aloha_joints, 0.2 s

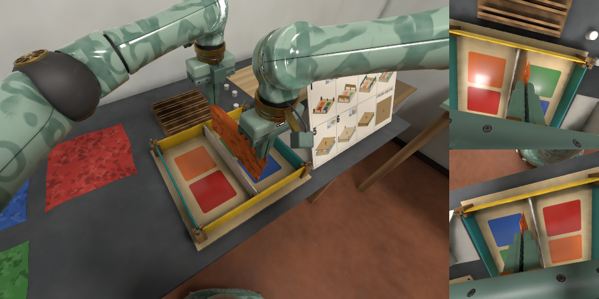R joints 115 28 -104 114 128 -94 81, 419 -84 179, 0 0 -100, -52 85 0, 2. L joints 97 3 -80 52 122 -119 -60, 604 32 179, 0 0 -100, 52 -86 0, 2. Torso joints 289. Base. Head 0 52. Camera 161 0 517, 62 0 -79, 0 -100 0
[1.694, 0.045, -1.400, 0.899, 2.133, -2.069, -1.055, 0.02, 2.006, 0.487, -1.810, 1.996, 2.238, -1.643, 1.411, 0.02, 0.289, 0.000, 0.000, 0.000, -0.001, 0.906]

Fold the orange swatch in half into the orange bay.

[1.659, 0.072, -1.401, 0.941, 2.092, -2.031, -1.064, 0.02, 1.965, 0.477, -1.816, 2.003, 2.184, -1.625, 1.428, 0.01, 0.289, 0.000, 0.000, 0.000, -0.001, 0.906]
